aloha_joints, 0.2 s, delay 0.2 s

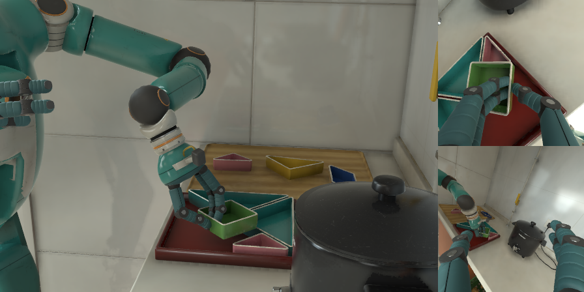R joints 23 45 10 125 98 -54 39, 443 -161 338, 48 88 -7, 81 -41 42, 126, tips 0 -75 146, 12 74 147, -12 74 147. L joints 63 52 -63 116 -140 86 -37, 496 170 66, 50 8 -86, -30 -92 -26, 0, tips 0 8 144, 12 -8 146, -12 -7 146. Torso joints 479. Base. Camera 1003 -600 521, -51 80 -32, 84 54 1
[1.097, 0.908, -1.099, 2.028, -2.451, 1.507, -0.638, 0.00, 0.000, 0.008, 0.144, 0.012, -0.008, 0.146, -0.012, -0.007, 0.146, 0.407, 0.783, 0.181, 2.189, 1.713, -0.946, 0.674, 1.00, 0.000, -0.075, 0.146, 0.012, 0.074, 0.147, -0.012, 0.074, 0.147, 0.479, 0.000, 0.000, 0.000]

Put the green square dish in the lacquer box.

[1.065, 0.886, -1.134, 1.990, -2.516, 1.473, -0.629, 0.00, 0.000, -0.019, 0.127, 0.012, 0.014, 0.134, -0.012, 0.015, 0.134, 0.407, 0.783, 0.181, 2.189, 1.713, -0.946, 0.673, 1.00, 0.000, -0.075, 0.146, 0.012, 0.074, 0.147, -0.012, 0.074, 0.147, 0.479, 0.000, 0.000, 0.000]
